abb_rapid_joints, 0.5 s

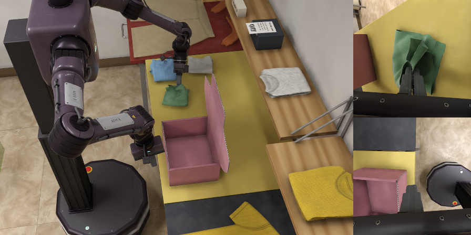R joints -9 98 -28 133 -47 -24 27, 301 -335 202, 17 0 -99, -98 -10 -17, 0. L joints 49 28 -76 30 -69 29 67, 473 210 42, -14 -66 -74, 21 71 -67, 2. Torso joints 908. Base. Camera 282 -1168 1397, 8 66 -75, 99 -14 -1
T_ROB_R: MoveAbsJ [-9.4,97.9,-27.6,133.0,-47.4,-23.8,27.4], vmax, fine, tool0;
T_ROB_R: g_MoveTo 0.0;
T_ROB_L: MoveAbsJ [49.1,28.3,-76.2,30.3,-68.7,29.4,66.9], vmax, fine, tool0;
T_ROB_L: g_MoveTo 2.1;
Set_torso [907.7];
Set_base [0.0,0.0,0.0];

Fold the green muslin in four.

T_ROB_R: MoveAbsJ [-9.4,97.9,-27.7,133.1,-47.4,-23.8,27.5], vmax, fine, tool0;
T_ROB_L: MoveAbsJ [51.5,21.5,-89.5,18.1,-65.4,43.2,66.2], vmax, fine, tool0;
T_ROB_L: g_MoveTo 0.0;
Set_base [0.0,0.1,0.0];
